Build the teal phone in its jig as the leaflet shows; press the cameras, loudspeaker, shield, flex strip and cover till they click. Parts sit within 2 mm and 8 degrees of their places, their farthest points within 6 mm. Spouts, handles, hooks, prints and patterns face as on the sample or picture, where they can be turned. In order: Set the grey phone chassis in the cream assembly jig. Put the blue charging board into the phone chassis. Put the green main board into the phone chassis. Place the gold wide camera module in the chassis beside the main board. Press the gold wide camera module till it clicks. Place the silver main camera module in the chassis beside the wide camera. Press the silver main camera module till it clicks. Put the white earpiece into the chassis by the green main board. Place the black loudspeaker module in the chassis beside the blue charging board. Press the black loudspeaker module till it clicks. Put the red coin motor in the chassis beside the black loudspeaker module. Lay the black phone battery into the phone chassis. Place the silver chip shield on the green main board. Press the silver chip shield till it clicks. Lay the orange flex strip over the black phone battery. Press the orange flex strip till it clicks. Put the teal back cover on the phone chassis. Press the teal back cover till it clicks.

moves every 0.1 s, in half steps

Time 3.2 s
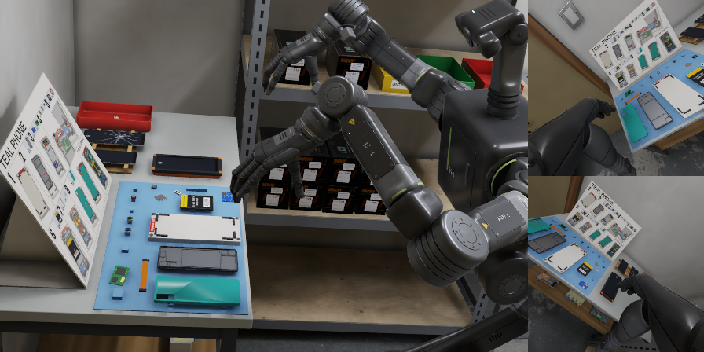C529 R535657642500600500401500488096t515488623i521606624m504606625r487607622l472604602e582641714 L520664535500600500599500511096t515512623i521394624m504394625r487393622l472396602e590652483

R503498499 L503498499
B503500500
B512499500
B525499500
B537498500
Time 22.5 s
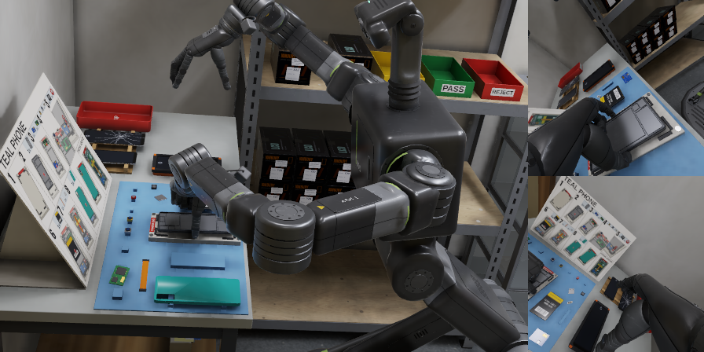C529 R481657639500600500401500489096t515488623i521606624m504606625r487607622l472604602e529641710 L486714580501600500509500400046t516492624i515408626m506455563r490457556l478458551e526659491

hold
hold
hold
hold
L503498499500502500500
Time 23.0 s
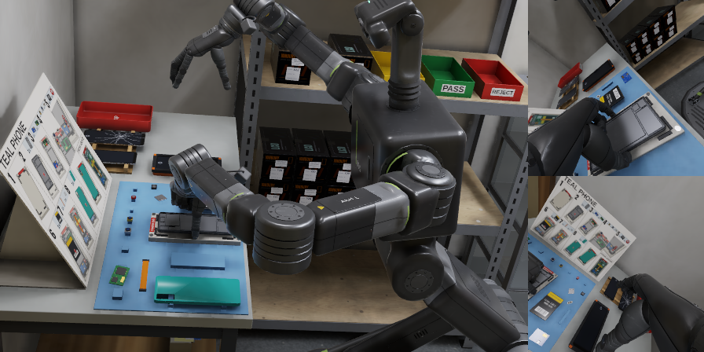C529 R481657639500600500401500489096t515488623i521606624m504606625r487607622l472604602e529641710 L486714580501600500509500400046t516492624i515408626m506455563r490457556l478458551e526659491

hold
hold
hold
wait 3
L501496498
L501496498499502502500
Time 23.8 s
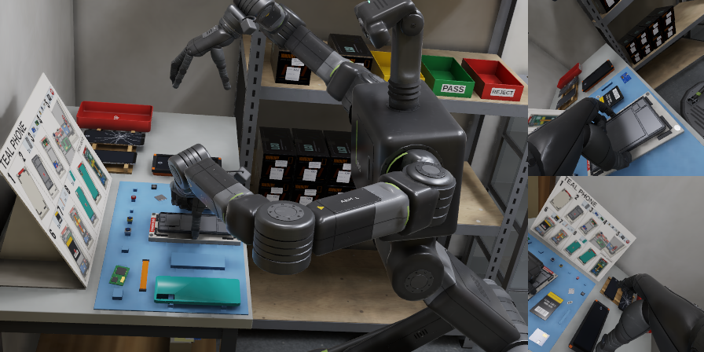C529 R481657639500600500401500489096t515488623i521606624m504606625r487607622l472604602e529641710 L486714580501600500508500400046t516492624i515408626m506455563r489457556l478458551e526659491

hold
hold
hold
hold
hold
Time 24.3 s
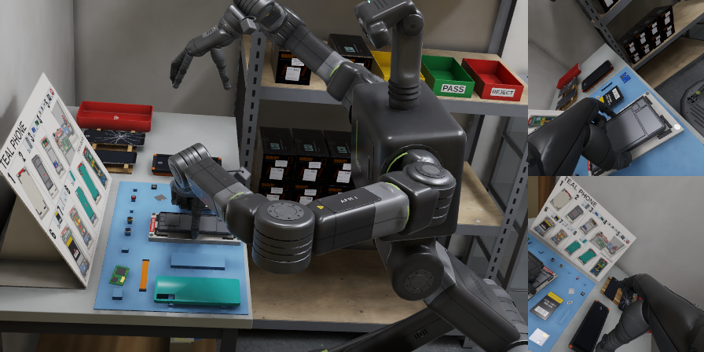C529 R481657639500600500401500489096t515488623i521606624m504606625r487607622l472604602e529641710 L486714580501600500507500400046t516492624i515408626m506455563r489457556l478458551e526659491

Lt500487500i500513501
Lt500494501i500506501m500500501
Lt500505502i500496501m500501505r500501502l501501501
Lt500512500i500492499m500502508r500501504
Lt499517498i500489498m500500506r500502508l500501504
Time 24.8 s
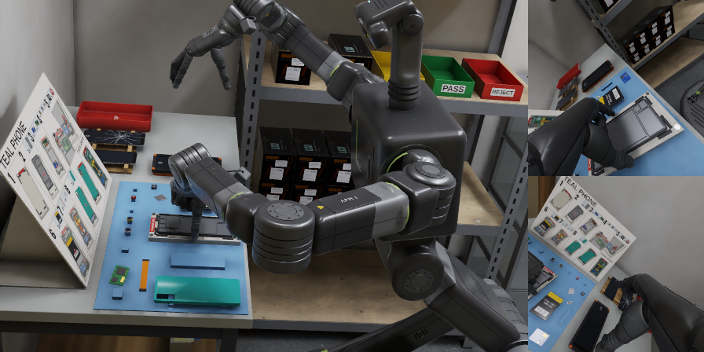C529 R481657639500600500401500489096t515488623i521606624m504606625r487607622l472604602e529641710 L486714580501600500507500400053t516498626i515402626m506456568r490458558l478459552e526659491

Lt499514497i500492497m500500506r500500505l501502507
Li500493498m500500504r500500504
Lr500500502
hold
Lr500501501l500500501
Lr500501501
hold
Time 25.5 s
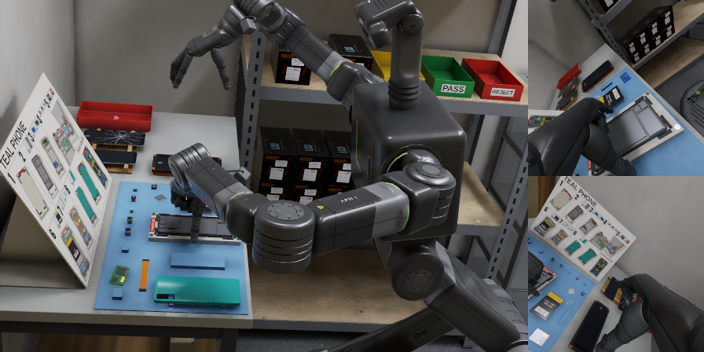C529 R481657639500600500401500489096t515488623i521606624m504606625r487607622l472604602e529641710 L486714580501600500507500400071t515512623i515395624m506457574r490460566l479461560e526659491

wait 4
Lt500498501i500501500
L503488499t500489502i500506502
L502478501t500485501i500511502
L506476509t500487499i500515499
L511482521t500491494i500511497
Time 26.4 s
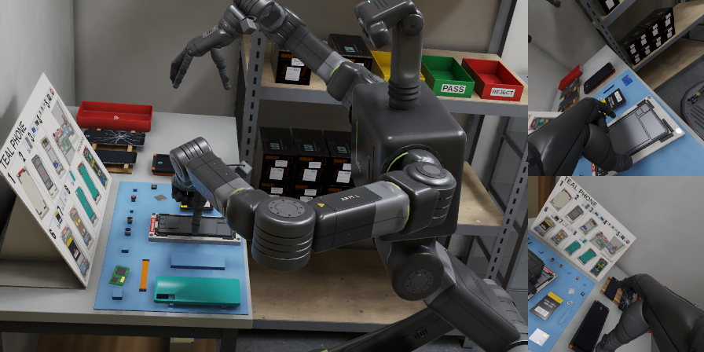C529 R481657639500600500401500489096t515488623i521606624m504606625r487607622l472604602e529641710 L486711582501600500507500400047t515496624i515410625m506457574r490460566l479461560e526657492

L517488538t500491488i500509490
L522492556t501490484i501510483
L530496570t500496491i501509486e475484545
L532498578t500495494i500503493e472480553
L535498585t500497499i500500501e471484560
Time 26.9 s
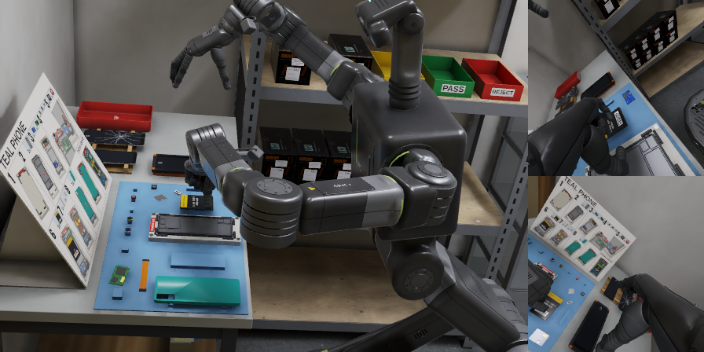C529 R481657639500600500401500489096t515488623i521606624m504606625r487607622l472604602e529641710 L493710598501600499507499400030t516485608i516422608m506457574r490460566l479461560e521654501

L537500586t501492497i501505499m500500498r500500498l500500498e472490562
L535500582t500501500i500501499m500500501r500500501l501500500e475490564
L532504578t501495498i501506497m500500499r500500499l500500499e478490566
L528514566t500502500i500498500m500500501r500500501l500500501e483496560
L523524551502502501500
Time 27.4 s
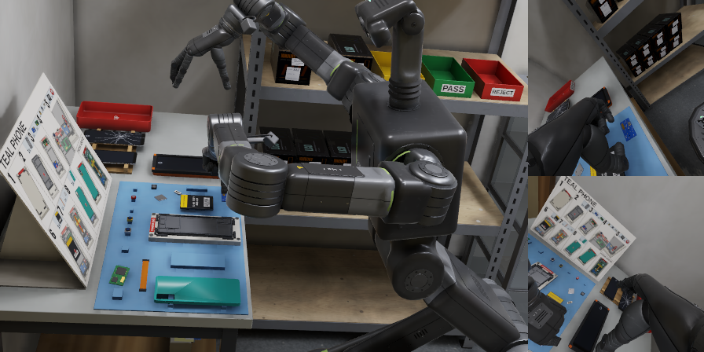C529 R482657639500600500401500489096t515488623i521606624m504606625r487607622l472604602e529641710 L500712618501600499507499400025t516481607i517425607m506457574r490460565l478461559e514651518

L514530527t500503500
L506530509
L501516498
hold
hold
hold
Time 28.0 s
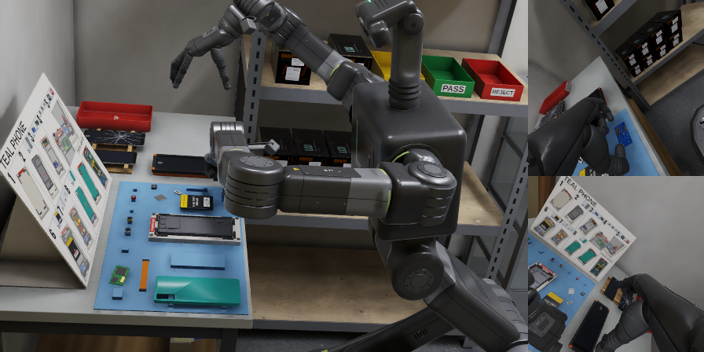C529 R482657639500600500401500489096t515488623i521606624m504606625r487607622l472604602e529641710 L501717621500600500506500400028t516483607i516423608m506457574r490460566l478461560e513654521

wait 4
L502498497
hold
hold
hold
L504508498
L504516498500498500500
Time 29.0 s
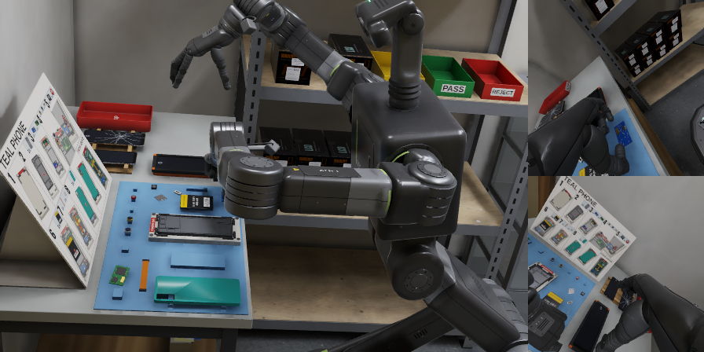C529 R481657639500600500401500489096t515488623i521606624m504606625r487607622l472604602e529641710 L501718621500600500506500400028t516483607i516423608m506457574r490460566l478461560e513655521

L504518498
L501514498
L501510498
L501506498
L503502499
